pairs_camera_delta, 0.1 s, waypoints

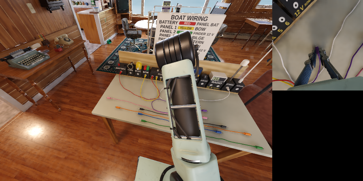R 348 41 812, 24 48 84, 71 51 -49, 13. Base. Camera 636, 0 -70 -72

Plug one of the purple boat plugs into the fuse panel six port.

position x=+3 y=-29 z=-11 rotation rx=+0.5 ry=-3.0 rz=-3.8 grip=-6 | base forward=+0 left=+0 turn_left=+0.0
